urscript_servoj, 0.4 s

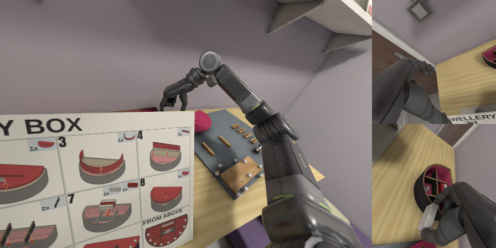R joints 114 61 -71 85 112 -84 -34, 571 -310 119, -1 0 -100, 48 88 0, 35, tips 16 13 124, 15 81 126, 6 44 71, -10 41 63, -21 39 57. L joints 151 17 -67 69 86 -115 52, 511 84 405, 0 0 -100, -100 0 0, 96, tips 15 12 123, 23 -106 124, 6 -106 125, -10 -40 66, -21 -39 60. Torso joints 94. Base. Head -38 22. Camera 232 -59 386, 57 -57 -59, -59 -78 20
servoj([1.9906, 1.0676, -1.2329, 1.4754, 1.9569, -1.4694, -0.5893]) # right
rq_move(163) # right
set_thumb([0.016, 0.013, 0.124]) # right
set_index([0.015, 0.081, 0.126]) # right
set_middle([0.006, 0.044, 0.071]) # right
set_ring([-0.010, 0.041, 0.063]) # right
set_little([-0.021, 0.039, 0.057]) # right
servoj([2.6330, 0.3027, -1.1656, 1.1994, 1.4955, -2.0062, 0.8991]) # left
rq_move(0) # left
set_thumb([0.015, 0.012, 0.123]) # left
set_index([0.023, -0.106, 0.124]) # left
set_middle([0.006, -0.106, 0.125]) # left
set_ring([-0.010, -0.040, 0.066]) # left
set_little([-0.021, -0.039, 0.060]) # left
set_torso([0.094])
set_base([0.000, 0.000, 0.0000])
set_head([-0.6705, 0.3871])

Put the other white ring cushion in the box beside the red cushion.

servoj([1.9852, 0.7025, -1.2216, 1.0958, 1.9624, -1.5736, -0.8818]) # right
rq_move(169) # right
set_thumb([0.016, 0.014, 0.124]) # right
set_index([0.015, 0.080, 0.126]) # right
servoj([2.6338, 0.3022, -1.1651, 1.2002, 1.4963, -2.0070, 0.9006]) # left
set_middle([0.005, -0.106, 0.125]) # left
set_base([0.000, 0.000, 0.0002])
